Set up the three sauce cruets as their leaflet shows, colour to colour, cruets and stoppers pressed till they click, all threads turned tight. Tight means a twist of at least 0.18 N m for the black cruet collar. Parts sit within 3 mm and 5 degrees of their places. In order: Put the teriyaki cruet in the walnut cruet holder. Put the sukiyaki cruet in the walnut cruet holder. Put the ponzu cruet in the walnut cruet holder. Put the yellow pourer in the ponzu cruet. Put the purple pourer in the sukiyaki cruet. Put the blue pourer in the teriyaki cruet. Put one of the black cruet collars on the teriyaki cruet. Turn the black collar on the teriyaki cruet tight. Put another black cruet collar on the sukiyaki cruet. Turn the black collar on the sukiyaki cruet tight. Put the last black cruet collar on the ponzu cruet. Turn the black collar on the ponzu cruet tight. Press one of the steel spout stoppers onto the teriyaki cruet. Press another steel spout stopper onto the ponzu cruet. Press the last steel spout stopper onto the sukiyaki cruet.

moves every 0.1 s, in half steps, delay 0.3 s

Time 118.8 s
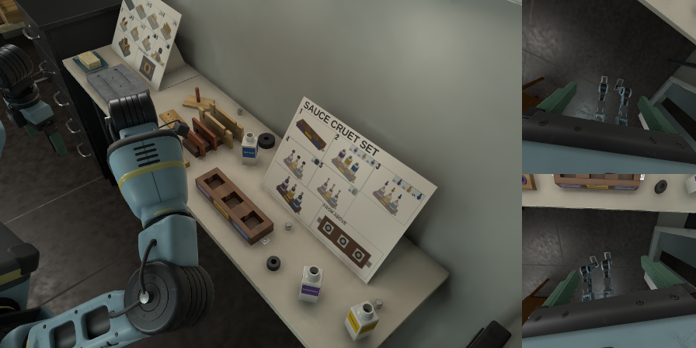C547 R447664381501600500582499443110e470633311 L368669425500600500582500442110e296632446

hold
B503499498
B512495492
B525490484
B537485476
B546480470
B553477465
B556476463
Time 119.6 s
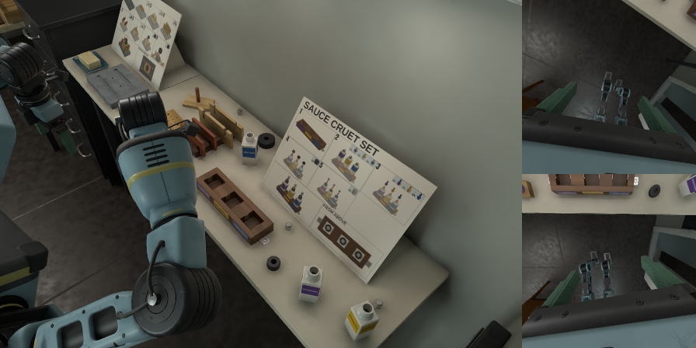C547 R454663381501600500580499440110e474633311 L377668428501600500580500439110e303632450

B557475462
B556476463
B551478466
B544481470
B536485476
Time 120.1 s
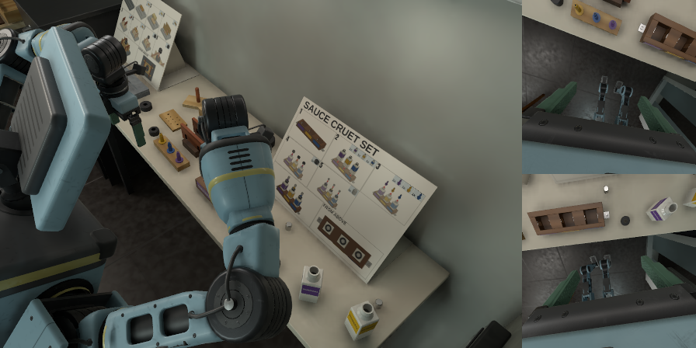C547 R490664380501600500571499430110e498633308 L420669438500600500571500429110e347632468

B525490484
B512495492
hold
hold
hold
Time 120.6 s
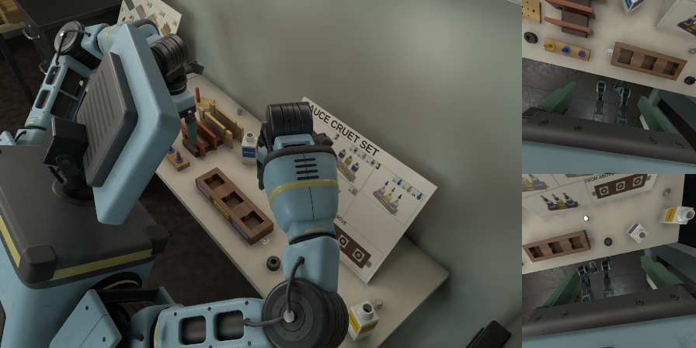C547 R514664377500600499565499424110e516633304 L449669441500600500564500423110e383632478

hold
hold
hold
hold
R507512485 L517508513500490500500
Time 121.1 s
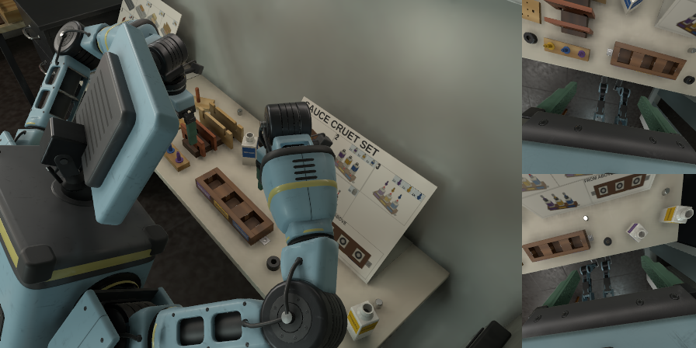C547 R513664377501600499564499424110e517633304 L448669440500600500564500423110e384632479

R519528468501500502500 L540516530500480500460
R529542450 L559524543500472500460
R536550439 L570528550500466500460
R538554432e500546428 L574530555500464500500e545510489
R538556432e496546427 L575530557502462499500e548510485
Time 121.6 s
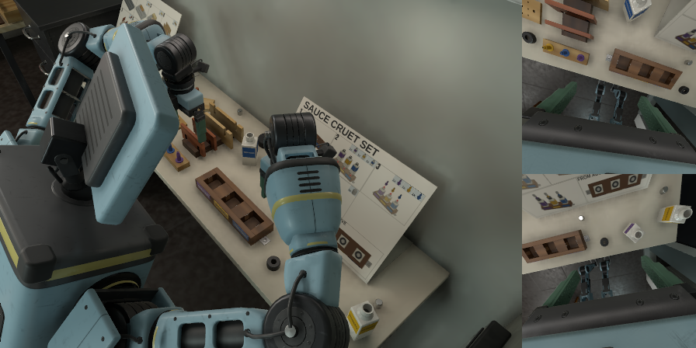C547 R515668372500600500564500424110e518636300 L454671444500600500571500430110e386633479

R536552434e493546432 L575530557502462499463e552514484
R534550439500500500500 L575532558502462499500e555518481
R528540452 L577532558502464499500e559520475
R518528466 L575532557501464497500
R509512484 L566536551501466497500
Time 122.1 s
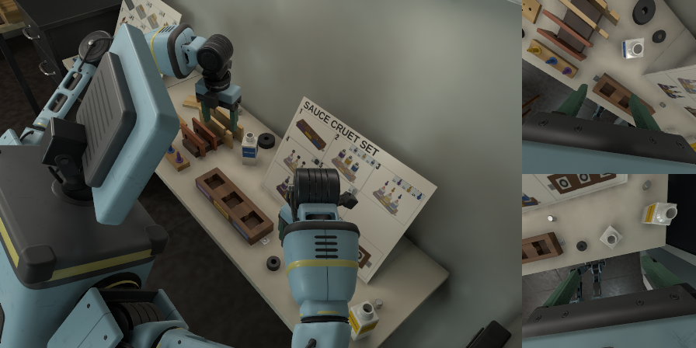C547 R525682354500600500565500424110e518648282 L474679459499600499591500458068e399636475

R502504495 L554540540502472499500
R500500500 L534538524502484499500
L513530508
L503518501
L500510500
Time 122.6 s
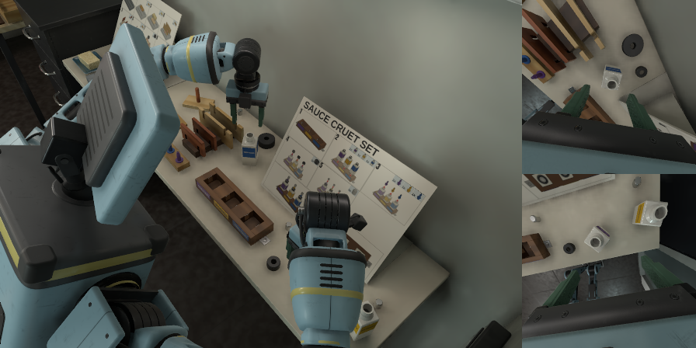C547 R528687348500600500565500424110e516654275 L492689472499600500599501487066e415644468

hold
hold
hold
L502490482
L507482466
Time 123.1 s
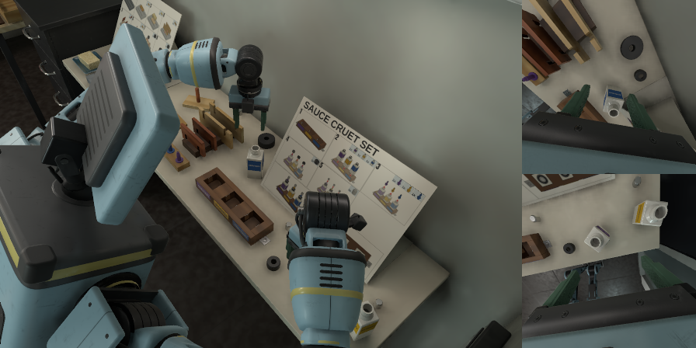C547 R528687348500600500565500424110e516654275 L492692472500600500599500487066e416646469

L508492468
L505508483
L501514496e496500501
L500508500e496496499
L500502500
